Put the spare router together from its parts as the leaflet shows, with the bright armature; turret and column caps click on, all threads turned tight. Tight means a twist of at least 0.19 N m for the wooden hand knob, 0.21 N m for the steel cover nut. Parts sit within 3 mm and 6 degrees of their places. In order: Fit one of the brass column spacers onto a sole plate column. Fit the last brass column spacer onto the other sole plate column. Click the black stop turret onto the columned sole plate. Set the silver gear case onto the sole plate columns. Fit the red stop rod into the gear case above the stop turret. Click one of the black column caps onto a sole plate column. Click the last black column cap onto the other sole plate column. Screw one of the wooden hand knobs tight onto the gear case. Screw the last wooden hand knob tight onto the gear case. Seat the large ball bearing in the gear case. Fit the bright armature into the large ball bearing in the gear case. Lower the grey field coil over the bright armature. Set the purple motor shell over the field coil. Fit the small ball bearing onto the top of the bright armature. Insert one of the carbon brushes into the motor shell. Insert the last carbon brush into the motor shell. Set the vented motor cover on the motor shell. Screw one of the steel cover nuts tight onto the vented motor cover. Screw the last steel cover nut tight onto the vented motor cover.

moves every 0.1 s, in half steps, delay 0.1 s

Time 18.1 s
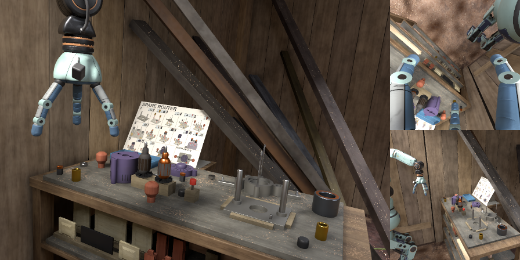C510 R439531407499600500401499516142t500418647i571541647m429541647e373438361

hold
R500494500
R500480500e500482500
R500464500e501464498
R501452503e501454498
R501448503e499454497
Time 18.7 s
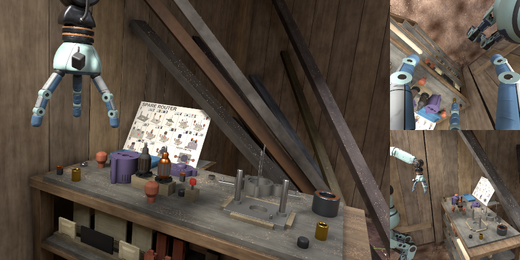C510 R440525407499600500401499516142t500418647i571541647m429541647e373434361

R499452502e501456498
R500458500e501456498
R500470500e504456500
R501486498e507464504
hold
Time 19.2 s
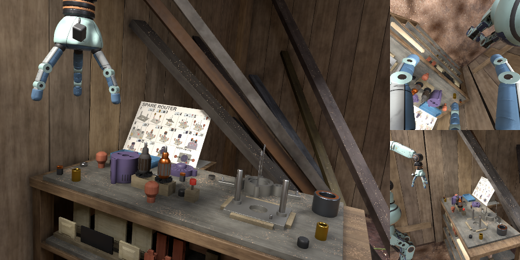C510 R440514408499600500401499516142t500418647i571541647m429541647e373422360

hold
hold
hold
R500490504500504500500t500502500i498499500m502499500
R498484513500510500500t500512500i490494500m510494500
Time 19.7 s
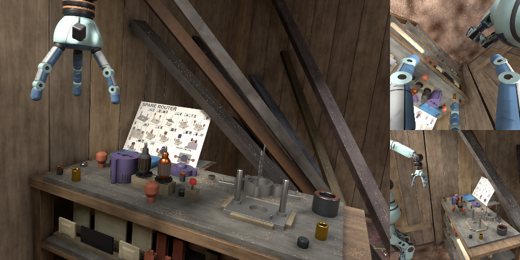C510 R440514407499600500401499517142t500418647i571541647m429541647e374420361

R495480531500518500500i490494500m510494500
R494482551500526500500t500510499i491495499m509495499
R494488569500532500500t500507499i491495499m509495499
R492498577500534500500t500505500i490495500m510495500
R491504579502534501500t500505500i489494500m511494500
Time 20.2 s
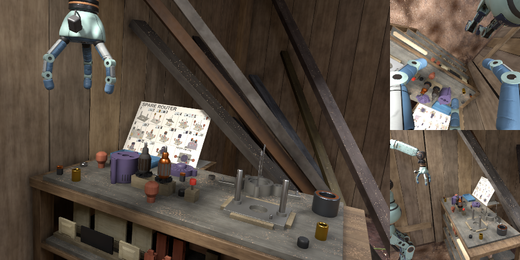C510 R438510420500600499407500538113t500434646i556532646m444532646e377421363

R492506577503534499500t500506500i489494500m511494500
R492508577503536499500t500508500i490494500m510494500
R491510579502536501500t500509500i490494500m510494500
R493514580502536501500t500509500i490494500m510494500
R493520575500536500500t500509500i490494500m510494500
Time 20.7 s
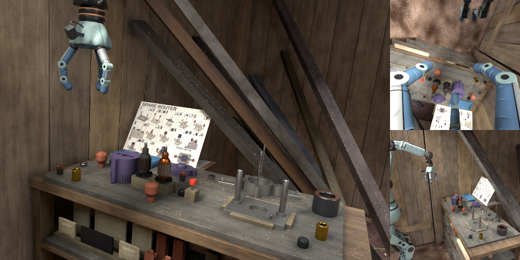C510 R435512441500600499425500566082t500445646i540523647m460523647e384424374

R493526566500532500500t500508500i490494500m510494500
R494528555503528499500t500512500i490494500m510494500
R496526534503522499500t500512500i496497500m504497500
R499520515502514501500t500512500i496497500m504497500
R500510504t500508500i499500500m501500500
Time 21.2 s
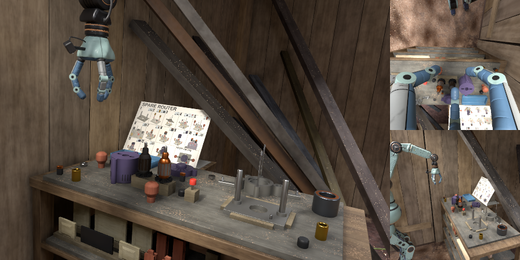C510 R434519455500600499444501583052t500462647i528516647m472516647e389429385

Rt500508498i487493496m513493496
Rt500504500i499499500m501499500
Rt500510497i488493495m512493495
Rt500521492i478487487m522487487
Rt500499501i505503502m495503502
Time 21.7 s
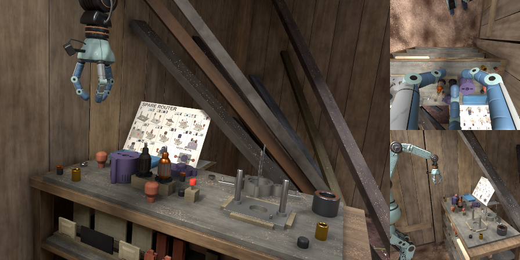C510 R434520455500600500445500584027t500475644i517510643m483510643e390429386

hold
B502498500
B506493500
B510488500
B514483500
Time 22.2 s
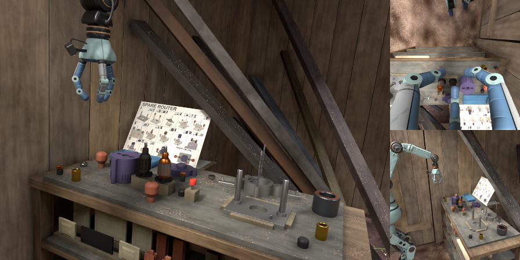C510 R435520456500600500445500584041t500471646i525514647m475514647e391429387

B518479500
B522475500
B525472500
B527469500
B529467500
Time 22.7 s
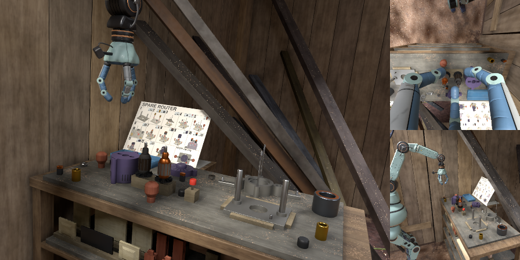C510 R450520466500600500445500584041t500471646i525514647m475514647e405429395

B530465501
B532463501
B533462500
B532463500
B531464500
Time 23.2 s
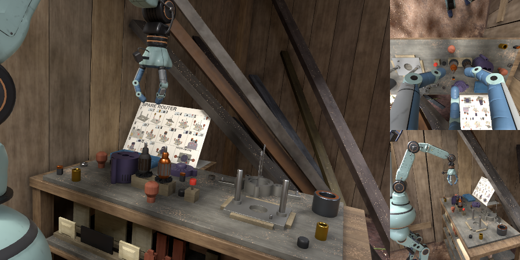C510 R475520481500600500445500584041t500471646i525514647m475514647e431429412

B530465500
B529467500
B527469500
B524472500
B521476500
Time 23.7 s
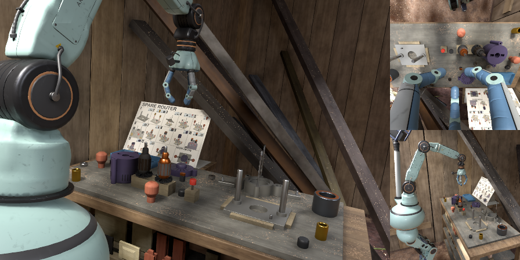C510 R493520492500600500445500584041t500471646i525514647m475514647e447429422

B517481500
B513485500
B509490500
B505494500
hold
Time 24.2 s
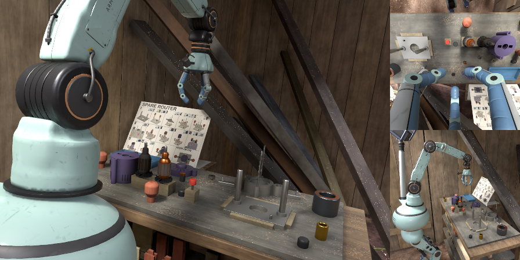C510 R503520498499600500445500584041t500471646i525514647m475514647e458429429

hold
hold
hold
hold
R495494502
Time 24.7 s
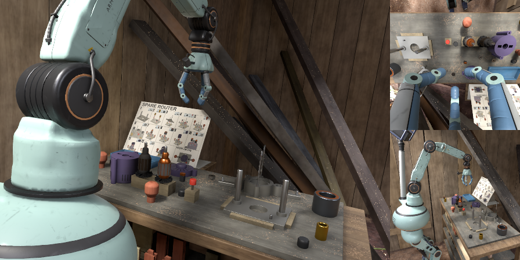C510 R503520498500600500445500584041t500471646i525514647m475514647e459429429

R484488501
R463496502
R442514504
R424530508
R415544508
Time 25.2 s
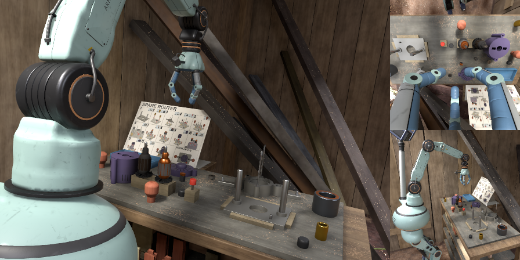C510 R493521499500600500445500584041t500471646i525514647m475514647e456428427

R411552508
R411554508
R411554508
R411554508
R412554509
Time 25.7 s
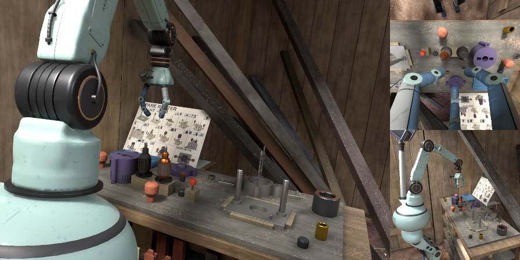C510 R469535501500600499445501584041t500471646i525514647m475514647e450428428

R413556508
R413556508
R413554508
R411554508
R411556508
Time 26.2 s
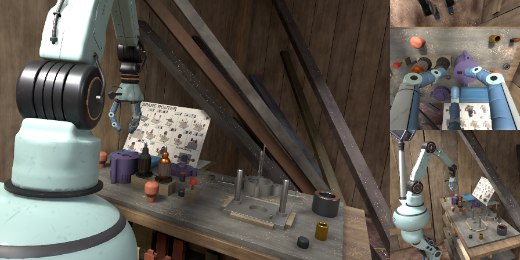C510 R445550503501600499445501584041t500471646i525514647m475514647e444431435

R411556508
R412556509
R412556509
R413558508
R414560506
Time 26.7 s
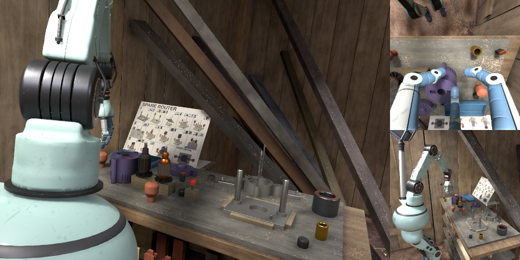C510 R421565504501600499445501584041t500471646i525514647m475514647e435438446

R418562508
R434562507
R451560504
R472546502
R488530501
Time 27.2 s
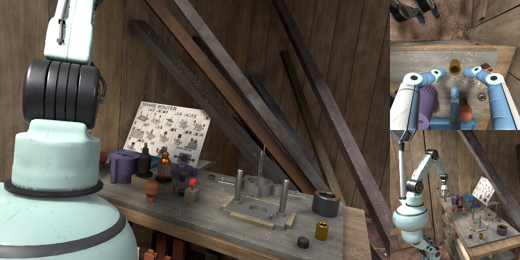C510 R403582506501600499445501584041t500471646i525514647m475514647e424449457

R498514499
hold
hold
hold
hold
R503506499
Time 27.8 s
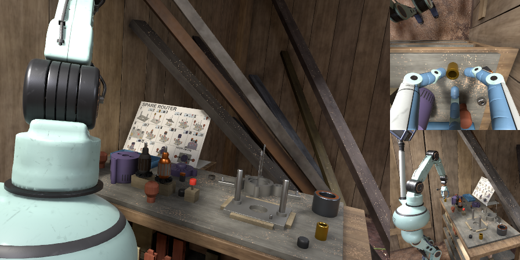C510 R403584505500600499445501584041t500471646i525514647m475514647e422451459

R505512498
R507522499
R507528499
R503526499
R500518500
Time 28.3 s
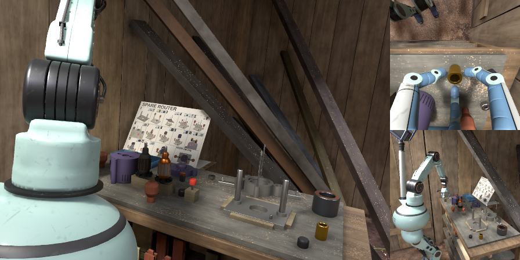C510 R404590505500600499445501584041t500471646i525514647m475514647e422454461

R500508500
R500502500500502500500
Rt500506500i494497500m506497500
Rt500512500i489494500m511494500
Rt500512500i489494500m511494500
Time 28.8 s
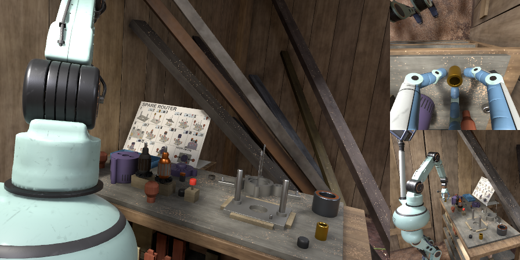C510 R404591505500600499446501584035t500475646i523513647m477513647e422455462

Rt500504500i497498499m503498499
Rt500503497i494496495m506496496
Rt500508494i487491491m513492491
Rt500512493i484490490m516491490
Ri485491492m515492492
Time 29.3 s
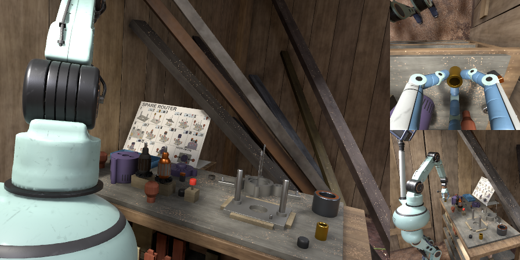C510 R404591505500600499446501584023t500479646i517510645m483509645e422455462

Rm514493493
hold
hold
R500488500
R501472498
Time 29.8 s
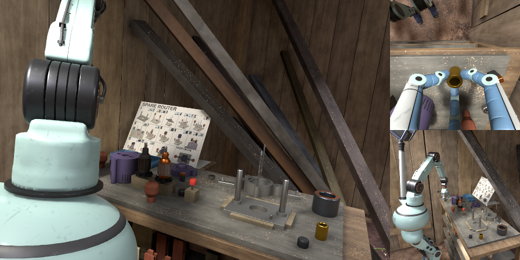C510 R404591505500600499446501584023t500480645i517510645m483509645e422455462

R501448498
R500424500
R504410500
R513404497500502500500
R532410489
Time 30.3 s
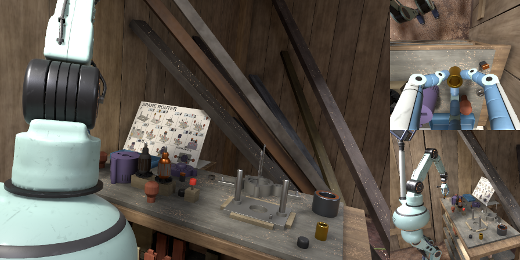C510 R405573505500600500446500584023t500480645i517510645m483509645e425446454

R556426483
R578446479498502499500
R591460475
R599476472498502499500
R602486471
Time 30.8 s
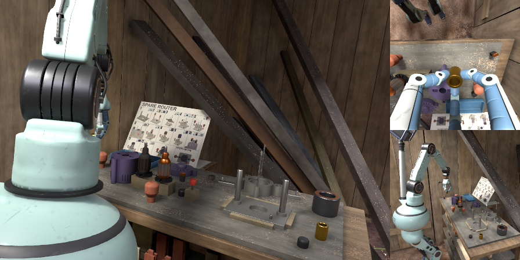C510 R423557500500600500447500585023t500480645i517510645m483509645e435434440

R602492471500502500500
R602494471
R605494470
R605494470499502497500i486490493m514492493
R605494470
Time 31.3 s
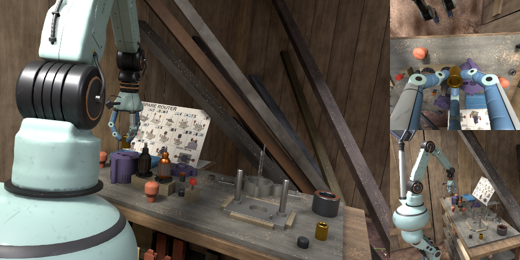C510 R451555492499600500448500586023t500480645i517510645m483509645e445430433

R605496470499502497500
R604496472
R605494470
R605494470499502497500
R602494471
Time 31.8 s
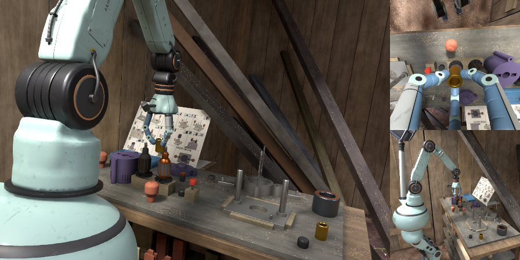C510 R480553485499600500450500586023t500480645i518509646m483509645e453429430

R604494472
R604494472498502499500
R605496470
R603494469501502498500
R605494470501502498500
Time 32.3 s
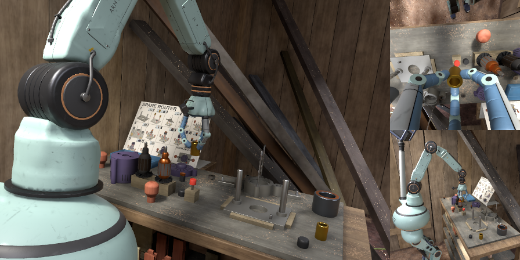C510 R508552477499600499451500587023t500480645i518509646m483509645e463431430

R603494469
R602496471499502497500
R602494471
R603494469498502499500
R605494470
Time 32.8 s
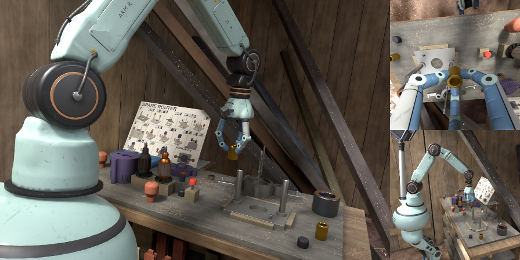C510 R539550469499600499453500588023t500480645i518509646m483509645e480438430

R602496471501502498500
R602500471
R599506472499502497500
R592512473
R571522480
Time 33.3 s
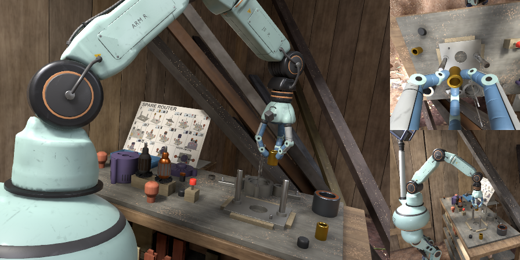C510 R563551462499600499454500589023t500480645i518509646m483509645e493446429

R545532487501502498500i485490492m513491493
R521534495
R505526498
R499514502
hold
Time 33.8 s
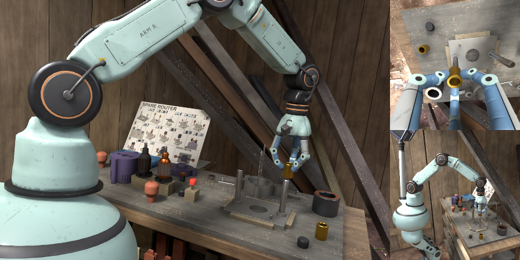C510 R572558460500600500455500589023t500480645i518509646m483509645e502454429

hold
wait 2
R502502501499500502500
R503504504496500503500
R501510503
R499514502
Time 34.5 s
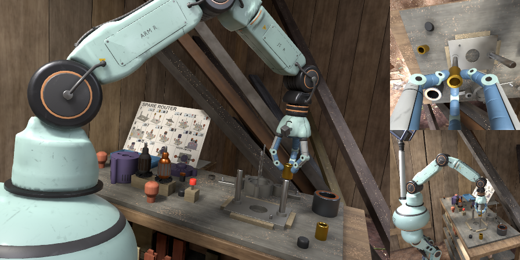C510 R572559460499600498455501589023t500480645i518509646m483509645e503455430

R500514500
R500512500
R500508500
hold
hold
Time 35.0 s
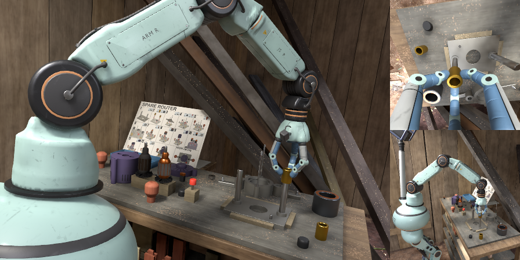C510 R572562461499600498455501589023t500480645i518509646m483509645e504457431

hold
R500502500
R500508500
R500524500
R500542500
R500564500
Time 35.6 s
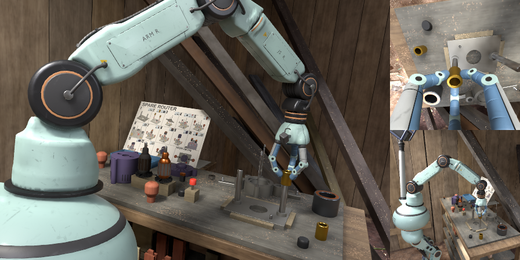C510 R572565461499600498455501589023t500480645i518509646m483509645e504458431

R500578500
R500572500
R500556500
R500536500t500513494m513492493
R500522500
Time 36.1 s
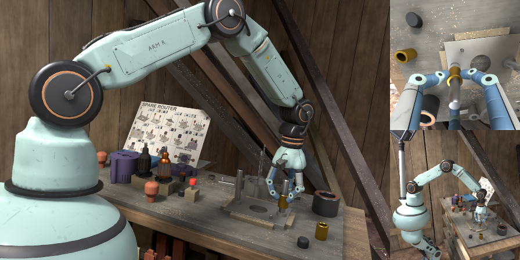C510 R572584460499600498455501589023t500480645i517509646m483509645e510468434

R500508500
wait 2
Rt500509496i489492494m510494495
Rt500503499i496497499m503498499
Rt500499500i501501500m499501500
R500502500t500497500i503502500m497502500
Rt500497500i503502500m497502500
hold
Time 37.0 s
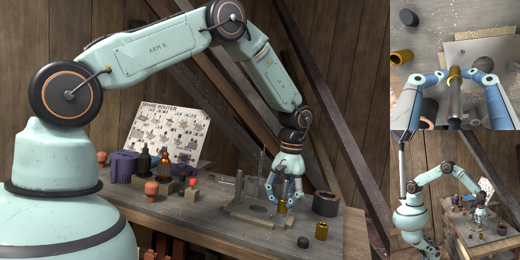C510 R572586460499600498455501589029t500477646i520511646m481510646e510469434

Ri503501500m498502500
Rt500498500i502501500m498502500
Ri502501500
Rt500498501m498501501
hold
Ri500501500
hold
R500498500
R500488500
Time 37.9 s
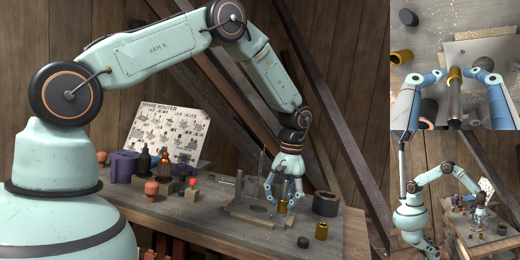C510 R572586460499600498455501589037t500473647i523513646m477513647e511469434

R500472500
R500450500
R500430500
R498422499
R503424495
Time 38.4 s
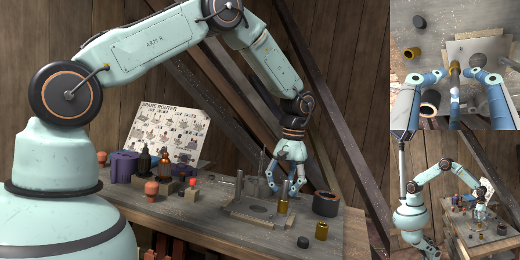C510 R572571461499600498455501589037t500473647i523513646m477513647e506460432

R514448480
R530474464t500498500i502501500m498501500
R547500443
R559520429
R563540424502500501500
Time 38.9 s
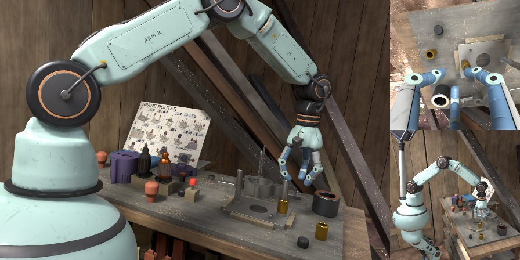C510 R580565451499600498455501589041t500471647i524514646m475514647e508459428

R558554431
R543566446501500498500
R526568466
R513554484
R504536496
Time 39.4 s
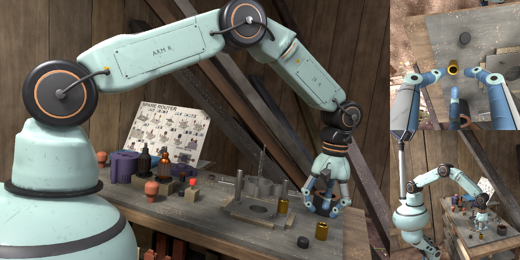C510 R592582437499600499454500589041t500471647i525514646m475514647e520474420

R500516500
R500504500
R500500500
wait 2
R500506500
R502514501
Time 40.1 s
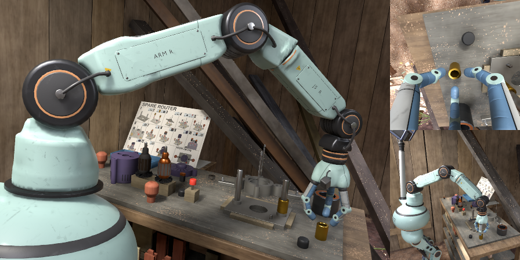C510 R592584437499600499455500589041t500471647i525514646m475514647e521475421

R502526501
R502532501501498498500
R500526500
R500518500
hold
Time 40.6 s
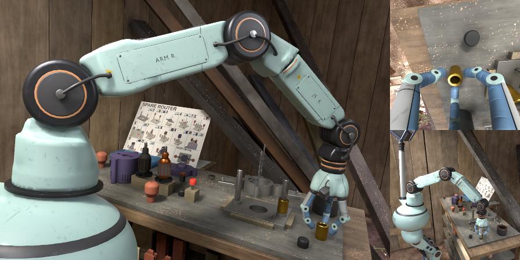C510 R592590437500600500454500589041t500471647i525514646m475514647e522478421

hold
R500500500t500507500i495497500m506497500
Rt500513500i490494500m511494500
Rt500513500i490494500m511494500
Rt500506500i491494500
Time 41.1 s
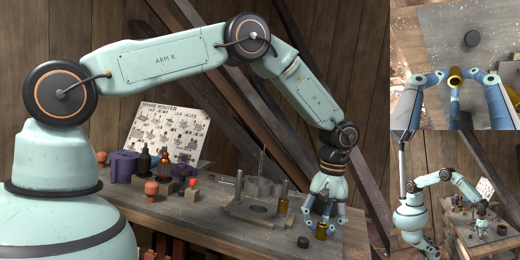C510 R592591437500600500454500589027t500480647i519511647m481511647e522479421

Rt500504498i496498498m505497497
Rt500509495i489494494m512493493
Rt500515492i483490489m518489489
Rt500516492i482489489m519489489
Rt500515493
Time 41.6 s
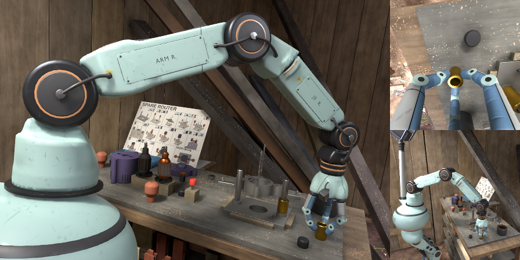C510 R592591437500600500454500589023t500481647i517510647m482510647e522479421

Ri483490490
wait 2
R500486500
R500470500
R500444500
R496422503
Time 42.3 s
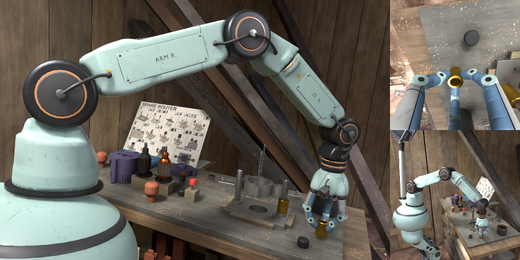C510 R592588437500600500454500589023t500481647i517510646m482510647e522477421

R486408511
R472408520
R453416535
R437430549
R424446560
